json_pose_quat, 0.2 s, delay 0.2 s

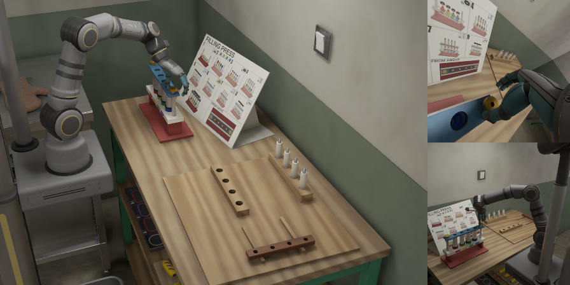R 471 142 204, 0 0 -100, 54 -84 0, 58, tips 12 3 104, 18 74 105, 4 74 105. Base. Camera -38 -1507 1085, 31 78 -54, 93 -37 0
{"arm": {"position": [0.471, 0.142, 0.204], "rotation": [0.001, -0.959, -0.283, -0.002], "gripper": 0.058, "thumb": [0.012, 0.003, 0.104], "index": [0.018, 0.074, 0.105], "middle": [0.004, 0.074, 0.105]}, "base": [0.000, 0.000, 0.000]}

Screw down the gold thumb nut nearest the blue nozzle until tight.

{"arm": {"position": [0.496, 0.125, 0.203], "rotation": [0.001, -0.959, -0.282, -0.002], "gripper": 0.054, "thumb": [0.013, 0.007, 0.105]}}
